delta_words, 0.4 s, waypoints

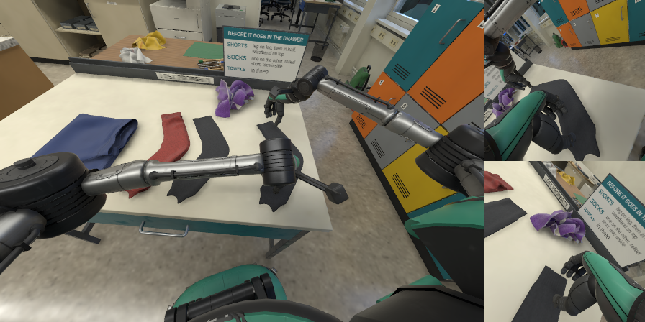R 143 391 521, 0 100 0, -41 0 91, 42, tips 15 18 124, 21 75 125, 4 76 125, -13 76 122, -27 78 109. L 133 391 233, 0 100 0, -52 -1 -85, 41, tips 15 -19 124, 21 -75 125, 4 -75 126, -13 -76 121, -28 -78 109. Base. Head -17 41. Camera 1225, 5 79 61, 100 -6 0

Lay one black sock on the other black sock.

R left 6 down 39 away 5 close 1t500500500i500500500m500500500r500500500l500500500 L left 6 down 39 near 7 cw 1 open 1t500500500i500500500m500500500r500500500l500500500 B500500500
